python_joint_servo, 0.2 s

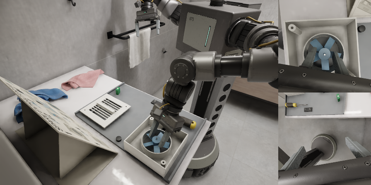R joints 129 46 -88 144 -60 25 -20, 353 -152 273, 14 41 -90, 71 -68 -20, 110. L joints 104 50 -114 112 -68 -18 -17, 554 363 51, 37 8 -92, 21 -98 0, 44. Torso joints 704. Base. Camera 758 675 527, -32 -74 -59, -92 39 0
right.servo_j([2.260, 0.807, -1.540, 2.509, -1.041, 0.442, -0.346])
right.gripper.move(0.110)
left.servo_j([1.818, 0.869, -1.992, 1.963, -1.184, -0.314, -0.304])
left.gripper.move(0.044)
torso.move(0.704)
base.move(0.000, 0.000, 0.000)

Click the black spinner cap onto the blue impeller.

right.servo_j([2.260, 0.808, -1.539, 2.510, -1.041, 0.442, -0.345])
left.servo_j([1.837, 0.870, -1.985, 1.971, -1.202, -0.298, -0.297])
